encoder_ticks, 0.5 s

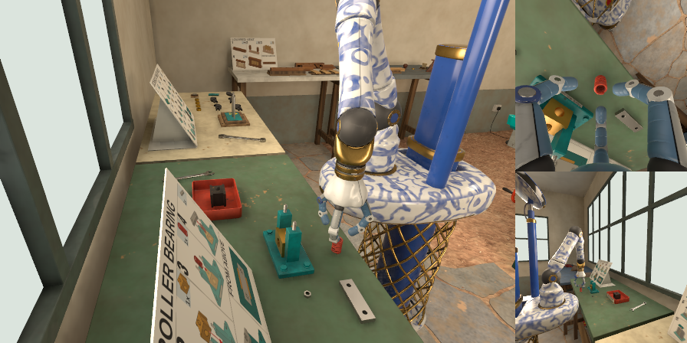R joints -12 26 43 123 -27 40 -34, 301 283 57, -1 1 -100, -29 96 1, 51, tips 0 -45 141, 24 14 140, -24 14 139. Torso joints 533. Base. Camera 624 802 508, -21 -86 -46, -97 22 2
1912,2344,2542,3451,1744,2506,1664,51,0,-45,141,24,14,140,-24,14,139,533,0,0,2048

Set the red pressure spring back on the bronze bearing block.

1855,2389,2501,3445,1699,2472,1718,60,0,-52,146,28,16,144,-26,15,142,533,0,0,2048
